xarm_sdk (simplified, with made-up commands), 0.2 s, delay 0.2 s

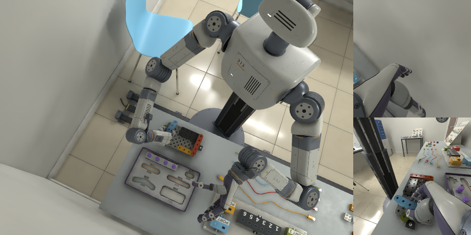R 391 -122 54, -58 -26 -77, -40 91 0, 10, tips 15 29 124, 16 64 125, 7 44 67, -10 40 59, -21 40 53. L 568 214 441, 83 -53 -19, -45 -82 35, 96, tips 15 12 123, 21 -106 124, 4 -106 125, -13 -107 122, -28 -104 102. Base. Camera 695 161 1312, -28 -23 -93, -76 65 7
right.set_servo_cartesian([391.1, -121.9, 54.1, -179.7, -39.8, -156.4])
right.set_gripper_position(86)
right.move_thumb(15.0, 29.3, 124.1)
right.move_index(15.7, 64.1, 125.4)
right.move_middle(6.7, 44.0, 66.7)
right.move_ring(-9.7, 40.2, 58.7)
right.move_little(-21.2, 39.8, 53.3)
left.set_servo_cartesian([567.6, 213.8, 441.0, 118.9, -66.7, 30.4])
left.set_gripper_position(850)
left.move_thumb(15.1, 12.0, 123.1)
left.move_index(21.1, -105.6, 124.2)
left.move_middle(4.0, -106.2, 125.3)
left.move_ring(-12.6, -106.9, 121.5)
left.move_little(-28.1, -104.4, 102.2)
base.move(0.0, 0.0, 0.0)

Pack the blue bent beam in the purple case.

right.set_servo_cartesian([433.2, -103.5, 76.9, -179.5, -39.8, -171.4])
right.set_gripper_position(0)
right.move_thumb(16.2, 39.9, 121.6)
right.move_index(17.0, 53.5, 122.7)
right.move_middle(6.7, 45.1, 62.9)
right.move_ring(-9.7, 41.0, 57.2)
right.move_little(-21.2, 40.8, 51.3)
left.set_servo_cartesian([567.8, 213.8, 440.8, 118.9, -66.6, 30.4])
base.move(-0.1, 0.2, 0.0)
